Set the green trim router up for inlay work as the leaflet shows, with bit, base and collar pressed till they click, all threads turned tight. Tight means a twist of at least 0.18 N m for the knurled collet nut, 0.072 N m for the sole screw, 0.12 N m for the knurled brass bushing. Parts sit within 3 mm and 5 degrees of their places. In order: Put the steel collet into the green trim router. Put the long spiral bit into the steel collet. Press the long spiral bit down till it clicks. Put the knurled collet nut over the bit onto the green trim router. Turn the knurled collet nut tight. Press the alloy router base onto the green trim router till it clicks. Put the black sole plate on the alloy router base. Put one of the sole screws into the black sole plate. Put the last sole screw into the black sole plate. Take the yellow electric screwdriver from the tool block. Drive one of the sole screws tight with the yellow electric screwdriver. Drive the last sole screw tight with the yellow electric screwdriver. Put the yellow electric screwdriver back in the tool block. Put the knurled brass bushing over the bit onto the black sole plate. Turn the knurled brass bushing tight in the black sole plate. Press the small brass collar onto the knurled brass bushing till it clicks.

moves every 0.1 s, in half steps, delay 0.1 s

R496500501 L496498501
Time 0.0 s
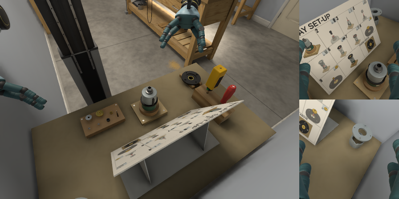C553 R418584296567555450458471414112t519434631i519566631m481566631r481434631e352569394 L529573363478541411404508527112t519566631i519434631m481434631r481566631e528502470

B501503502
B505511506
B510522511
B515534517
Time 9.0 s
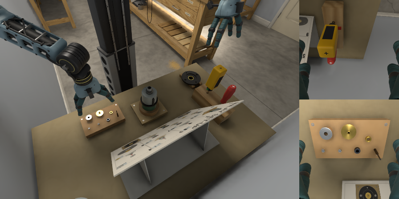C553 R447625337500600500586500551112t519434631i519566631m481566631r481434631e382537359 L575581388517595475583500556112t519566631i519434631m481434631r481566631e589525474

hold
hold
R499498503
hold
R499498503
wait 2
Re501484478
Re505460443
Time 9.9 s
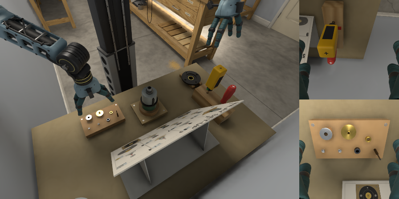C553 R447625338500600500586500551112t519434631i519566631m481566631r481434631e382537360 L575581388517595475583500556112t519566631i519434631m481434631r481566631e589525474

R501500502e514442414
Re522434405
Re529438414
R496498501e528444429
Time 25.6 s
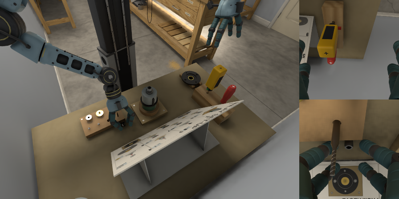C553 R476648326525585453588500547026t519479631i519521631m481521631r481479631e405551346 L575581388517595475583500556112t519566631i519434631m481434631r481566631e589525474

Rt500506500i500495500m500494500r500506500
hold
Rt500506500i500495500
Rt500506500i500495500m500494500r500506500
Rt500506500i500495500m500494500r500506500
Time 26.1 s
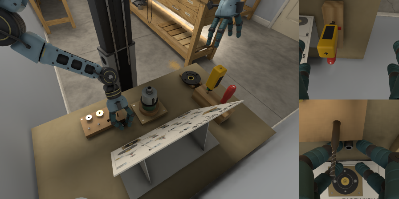C553 R476648326525585453588500547015t519485631i519517631m481516631r481484631e405551346 L575581388517595475583500556112t519566631i519434631m481434631r481566631e589525474

Rt500506500i500495500m500494500
Ri500497500m500494500r500506500
Rt500501500i500500499m500494500r500506500
Rt500500499m500494500r500506500
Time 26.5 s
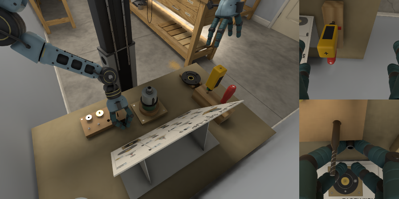C553 R476648326525585453588500547009t519489632i519514632m481509631r481490631e405551346 L575581388517595475583500556112t519566631i519434631m481434631r481566631e589525474

Rt500504498i500495498m500498499r500502499
Rt500508497i500490497m500494497r500505497
Rt500509497i500487496m500491495r500509495
hold
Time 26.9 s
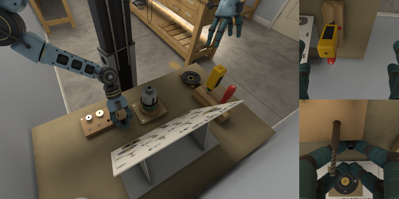C553 R476648326525585453588500547008t519491631i519514631m481506631r481493631e405551346 L575581388517595475583500556112t519566631i519434631m481434631r481566631e589525474

Rr500508496
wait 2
R498496501
R498492501
R498482501
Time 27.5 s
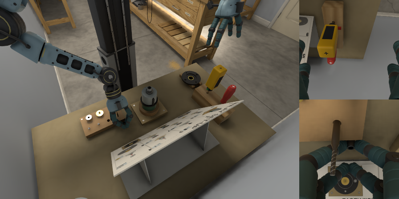C553 R475648326525585453588500547007t519491631i519514631m481506630r481494630e405551346 L575581388517595475583500556112t519566631i519434631m481434631r481566631e589525474

R499476503
R499468503
R501464502
R500472500
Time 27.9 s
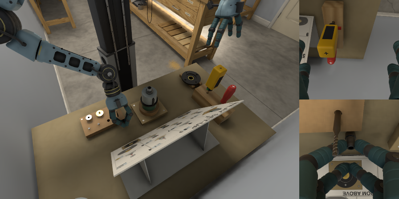C553 R475644326525585453588500547007t519491631i519514631m481506630r481494630e403549345 L575581388517595475583500556112t519566631i519434631m481434631r481566631e589525474

hold
hold
hold
R500492494507504502500
R502484487512510504500
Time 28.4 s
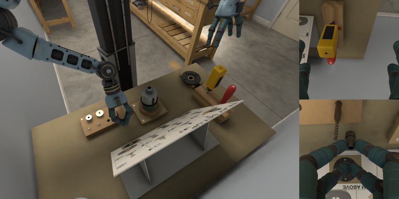C553 R476641326525585453588500547007t519491631i519514631m481506630r481494630e402548344 L575581388517595475583500556112t519566631i519434631m481434631r481566631e589525474

R501476474522518507500
R503472467527524510500
R496474463529530511500
R491478463530534508500
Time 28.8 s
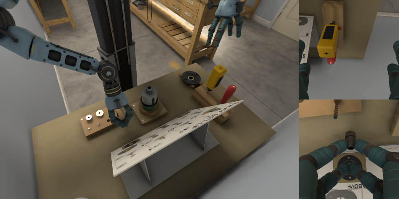C553 R476638323518590460592499539007t519491631i519514631m481506630r481494630e403545341 L575581388517595475583500556112t519566631i519434631m481434631r481566631e589525474

R482486466529536505500
R478490467527538503500
R473496471526540501500
R471498472523542500500
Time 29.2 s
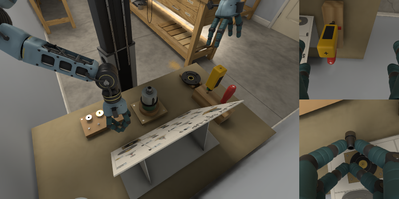C553 R473636317508596473598498520007t519491631i519514631m481506630r481494630e404543337 L575581388517595475583500556112t519566631i519434631m481434631r481566631e589525474

R469500473523542500500e502486487
R469502471523542500500
R469502471523542500500
R469504471521542499500
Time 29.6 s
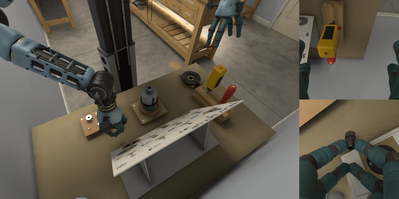C553 R468636312502599486600497495007t519491631i519514631m481506630r481494630e404540335 L575581388517595475583500556112t519566631i519434631m481434631r481566631e589525474

R467506473520542497500
R466508476520544495500
R464510477519544493500
R465512478518544491500
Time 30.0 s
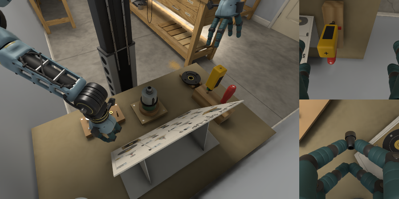C553 R463637308502600498595498470007t519491631i519514631m481506630r481494630e404539334 L575581388517595475583500556112t519566631i519434631m481434631r481566631e589525474

R465516478518542490500
R467516478517542488500
R466518480515542488500
R466518480515544488500
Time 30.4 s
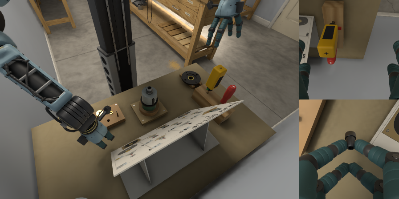C553 R457640304508599508585498447007t519491631i519514631m481506630r481494630e403539335 L575581388517595475583500556112t519566631i519434631m481434631r481566631e589525475

R464520481515544488500
R464522481514544486500
R466526482512540487500
R469530485513538489500
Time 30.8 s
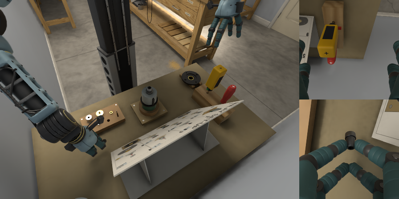C553 R452643300518597514568498427007t519491631i519514631m481506630r481494630e402540336 L575581388517595475583500556112t519566631i519434631m481434631r481566631e589525474

R477534489510530492500
R485536495507520495500
R493526498
hold
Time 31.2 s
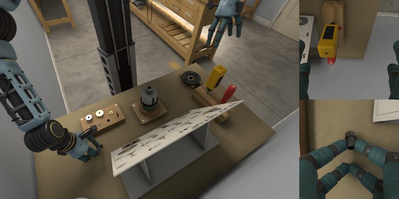C553 R448649298526595516553500415007t519491631i519514631m481506630r481494630e405545338 L575581388517595475583500556112t519566631i519434631m481434631r481566631e589525474

hold
hold
R499502503
R499504503
R499504503
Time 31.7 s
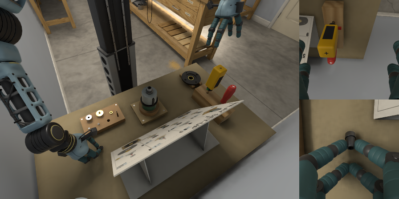C553 R448651298526595516552500415007t519491631i519514631m481506630r481494630e406546339 L575581388517595475583500556112t519566631i519434631m481434631r481566631e589525474

hold
hold
hold
Rt500503499i500493498m500496498r500504498
Rt499500500i500499500m500500501r500499500
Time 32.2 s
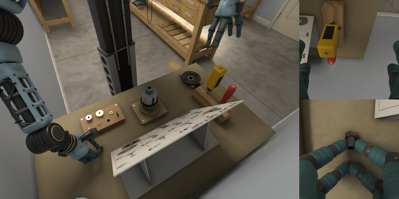C553 R447651298526595516552500415007t519491631i519514632m481506630r481494630e407547339 L575581388517595475583500556112t519566631i519434631m481434631r481566631e589525474

Rt500498500i500502500m500502500r500498500
Rt500496500i500504500m500504500r500496500
Rt501490499i500510499m500512499r500489500
Rt500487499i500512499m500515500r500486500
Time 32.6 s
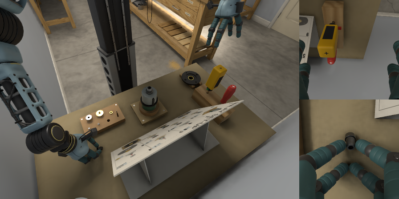C553 R447651298526595516552500415013t518488632i519517632m481508631r481491630e407547339 L575581388517595475583500556112t519566631i519434631m481434631r481566631e589525474

Rt500491499i500506499
Ri500501500
Rt500499500
hold
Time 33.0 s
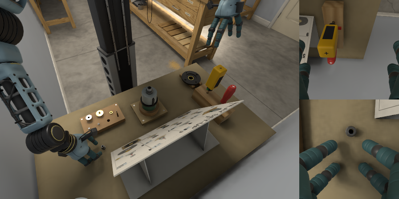C553 R447651298526595516552500415031t519477631i519524631m481522631r481478631e407547339 L575581388517595475583500556112t519566631i519434631m481434631r481566631e589525474

Ri500499500m500501500
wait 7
R499496503
R499492503
R499486503
R501478502
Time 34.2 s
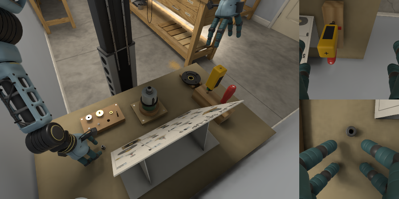C553 R447651298526595516552500415030t519477631i519523631m481523631r481478631e406546339 L575581388517595475583500556112t519566631i519434631m481434631r481566631e589525474

R501470502
R500464500
R499468503
R499478503
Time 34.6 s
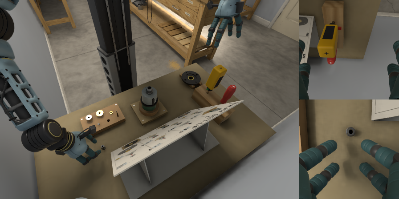C553 R447646298526595516552500415030t519477631i519523631m481523631r481478631e403543338 L575581388517595475583500556112t519566631i519434631m481434631r481566631e589525474

hold
hold
hold
R503498503498500505500t500504500i500495500m500495500r500504500
R508496506493500511500
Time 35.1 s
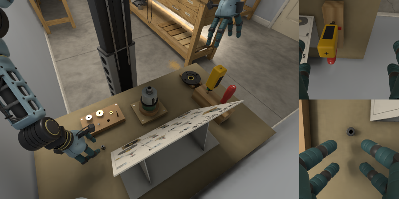C553 R447644298526595516552500415030t519477631i519523631m481523631r481478631e402542338 L575581388517595475583500556112t519566631i519434631m481434631r481566631e589525474

R513494508490500519500t500504500i500495500
R517494511485500522500t500504500i500495500m500495500r500504500
R520494514484500527500t500504500i500495500m500495500r500504500
R522494515483500529500t500504500i500495500
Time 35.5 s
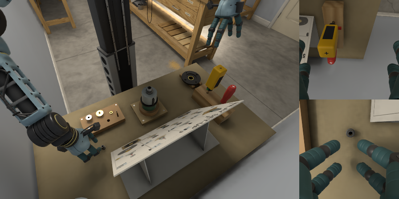C553 R449644298518598511552500415021t519481631i519518631m481518631r481482631e401540337 L575581388517595475583500556112t519566631i519434631m481434631r481566631e589525474

R524492515481500530500t500504500i500495500m500495500r500504500
R524492513479500531500t500504500i500495500m500495500r500504500
R524492513479502531500t500504500i500495500
R521494512481502530500t500504500i500495500m500495500r500504500
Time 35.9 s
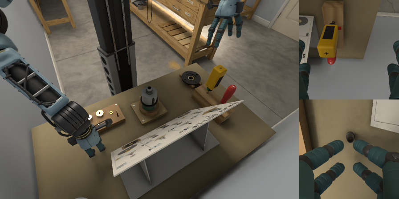C553 R452643300501600501552500415010t519486631i519512631m481512631r481486631e403541336 L575581388517595475583500556112t519566631i519434631m481434631r481566631e589525474

R519502510483502525500t500504500i500495500m500495500r500504500
R513514508488500521500t500504500i500495499m500495500
R509524507t500504500i500496500m500495500r500504500
R504528505t500504500m500497500r500504500
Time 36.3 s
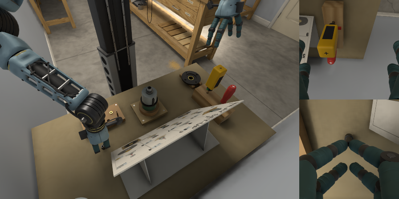C553 R455643302485598491551500414000t519491631i519507631m481507631r481490631e408545336 L575581388517595475583500556112t519566631i519434631m481434631r481566631e589525474

R501528502t500504500e522514501
R498526501498500501500r500504500
R499518503t500503498i500493497m500494497r500504498
Rt500504498i500492497m500493497r500505498
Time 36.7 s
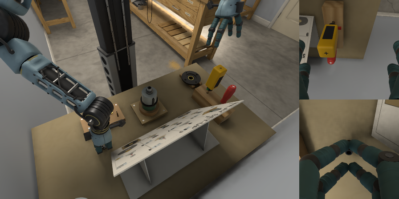C553 R456648302482598490551501414000t519494632i519507632m481506632r481492631e412548337 L575581388517595475583500556112t519566631i519434631m481434631r481566631e589525474

hold
Ri500493497r500505498
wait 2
R496500499
R492500496i500494497
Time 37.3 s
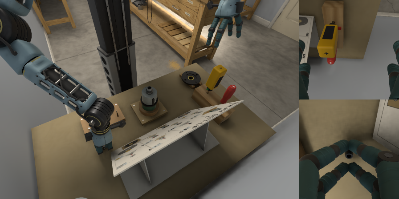C553 R456649302482598489551500414000t519493631i519506632m481505631r481492631e413548337 L575581388517595475583500556112t519566631i519434631m481434631r481566631e589525474

R490498497t500503499
R490494497t500503498m500495498
R490492497
R490492497t500506497i500490495m500490496r500509496
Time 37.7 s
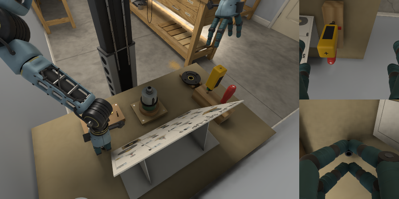C553 R455649301482598489551500414000t519493631i519506631m481505631r481492631e412548337 L575581388517595475583500556112t519566631i519434631m481434631r481566631e589525474

R490494497t500507497i500489495m500489495r500510496
R490496497
R490496497t500507497i500489495
R490496497
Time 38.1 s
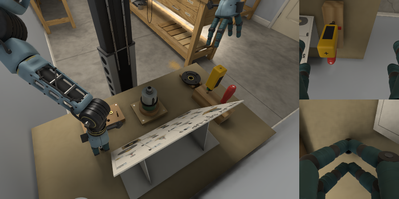C553 R453648300482598489552500414000t519494631i519505631m481504631r481493631e411547336 L575581388517595475583500556112t519566631i519434631m481434631r481566631e589525474

R490496495
R490496495
R488498496
R488498496
